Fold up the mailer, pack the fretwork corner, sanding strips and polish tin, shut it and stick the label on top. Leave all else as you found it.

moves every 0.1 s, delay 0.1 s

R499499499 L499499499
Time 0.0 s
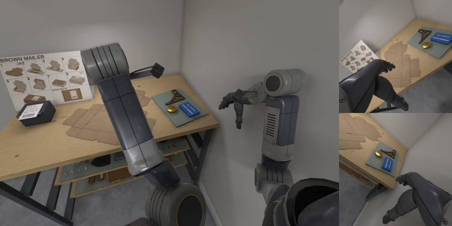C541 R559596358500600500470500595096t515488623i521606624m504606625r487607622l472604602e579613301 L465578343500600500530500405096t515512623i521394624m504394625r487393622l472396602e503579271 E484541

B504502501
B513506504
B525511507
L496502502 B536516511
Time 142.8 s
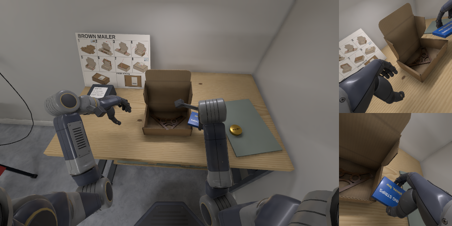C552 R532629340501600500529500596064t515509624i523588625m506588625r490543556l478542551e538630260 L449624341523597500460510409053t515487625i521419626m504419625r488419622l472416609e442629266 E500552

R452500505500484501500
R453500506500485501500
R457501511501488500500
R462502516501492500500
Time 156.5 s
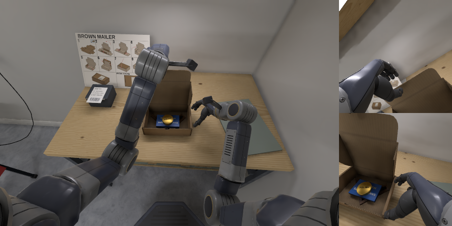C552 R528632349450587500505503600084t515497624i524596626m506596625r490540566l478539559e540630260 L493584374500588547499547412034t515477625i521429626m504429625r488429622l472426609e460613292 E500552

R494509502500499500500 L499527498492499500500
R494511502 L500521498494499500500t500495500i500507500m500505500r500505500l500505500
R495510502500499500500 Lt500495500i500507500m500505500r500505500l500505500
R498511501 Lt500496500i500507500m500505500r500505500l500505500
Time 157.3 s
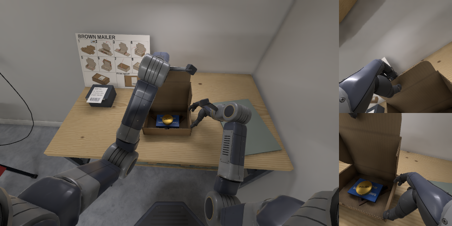C552 R526637352449586499503503600085t518496624i526596626m506596625r490540566l478539559e541631260 L493592374500592540501540408008t515466625i521446626m504441626r488441622l472438609e460614291 E500552

Rt495503501i496500500 L499500500502500500500t500495500m500505500r500505500l500505500
L499502495509500500500t500500499i500500499m500506500r500505500l500505500
Rt494504501 L499504490518500500500t500494498i500503499m500501499r500507500l501501500
Rt494504500i496501500 L498506488522500499500t501485495i500507498m500501498l501502499
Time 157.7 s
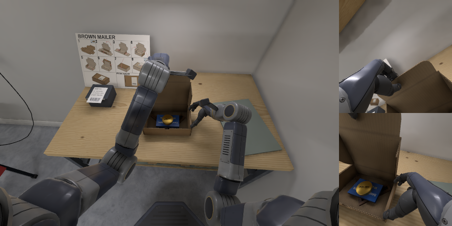C552 R526637352449586499503503600085t518496625i525596625m506596625r490540566l478539559e541631260 L493592373499587548500548413003t515465625i521448625m504448626r488447622l471442610e459617288 E500552

Rt494504500i496501500 L498509488522500499500t502477491i499511496m500502497r500503498l501503499
Rt497504500i498498500m500498500 L498513490522499499500t502477491i499512495m500504498r501506497l501503499
Rt498508501i498496500m500496500r500501498l501500498 L498518493521499499500
Rt498509501i499495501r500500497 L499522502516499499500i499512495r501505498l501504499
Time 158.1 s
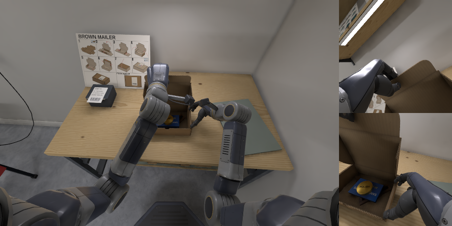C552 R526637352449586499503503600085t517497624i525597625m506595625r490540566l478539559e541631261 L492594370500566575500575434000t515462624i522448625m504447624r487447623l472441610e453628270 E500552

Rt498507501i498496501m500499500r500500497l501500497 L500526511510500499500t502481493m501504498r501507497
Rt497505501i498497501m500501500r500500497 L500528516504500500500i498514494l500503499
Rt497504500m500502500l500500498 L500527516
Rt497503500i498498500r500501498 L500519511
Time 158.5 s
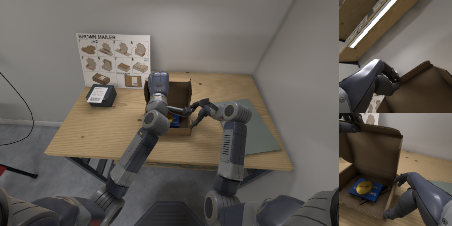C552 R526637352449586499503503600083t518497625i525597626m506593625r490540562l479539556e541631261 L493601373499555583500583445000t515461624i523448626m504447624r487448622l473445609e451631261 E500552

Rr500501500 Li497513494
Rt497503501i498499500m500501500l500500501
Rr500500502l500500502
Rt497502500m500501500 L500510503t501485495i498510497m500503499r501504498
Rt497502500r500500502l500500502 L500518505496500499500t500495499i499503499m500501500r500501499
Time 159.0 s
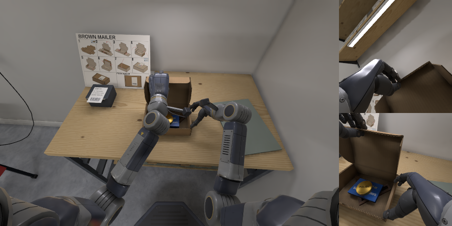C552 R526637352449586499503503600084t518496625i525596625m506595625r490541562l479540556e541631260 L492602375499554584500584446000t515461624i522447626m504446624r487448622l473445608e451631261 E500552

L500523506493500499500t500501500i501500500m500499500r500499500l500499500
L500514496489499500500t500502499i501499499m500500499r500499500l500498500
L501499484485499500500t500501499i500500498m500501498r501500499l500496500
Ri498500500r500500501 L502487481481500500500t500500499i500500499m500501499r501498499l500495500
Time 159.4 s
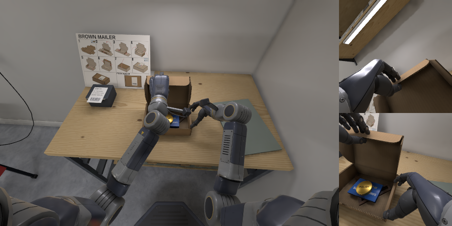C552 R526637352449586500503503600085t518496624i526596625m506595625r490541564l478539558e541631260 L493606375499560580500580440012t515467625i523442627m504440626r486444624l473444608e451631261 E500552

L502483485477500500500t500507499i500489499m500491499r500489499l500491501
L502487497475501499500t500518499i499482499m501482500r501479499l499485501
L502494509475501498500t500524500i498470497m500479500r501477499l499478501e512477547
L501504513477501497500t500525500i497467497m500480501r501476500l498476499
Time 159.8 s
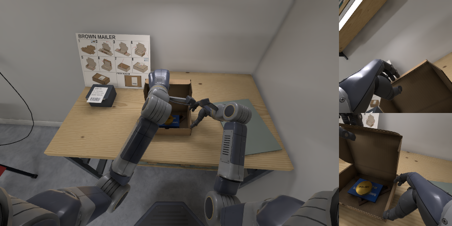C552 R526637352449586500503502600085t518496624i526596625m506595625r490541565l478539558e541631260 L493601368500581558501558419029t515475624i523431626m504431625r487432622l472433609e455627273 E500552

L499511511479501497500t500516500i499483500m500483500r500482500l500481497
L499517506481501497500i500496501
L499518499483501497500i501504502l501496499
L499512486488501498500m500499500
